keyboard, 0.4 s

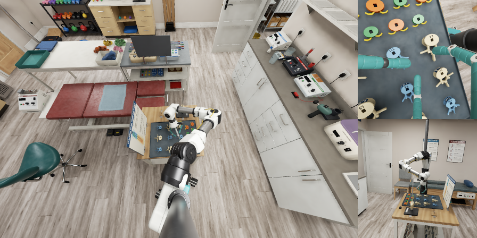R -2 1104 406, 27 89 -36, -69 -8 -72, 50, tips 0 -18 168, 33 19 199, -33 19 200. Base. Head -69 61. Camera 2030, 0 88 47, 100 0 0

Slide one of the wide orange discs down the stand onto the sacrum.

> d28 f18 w105 i7 e22 j14 x1
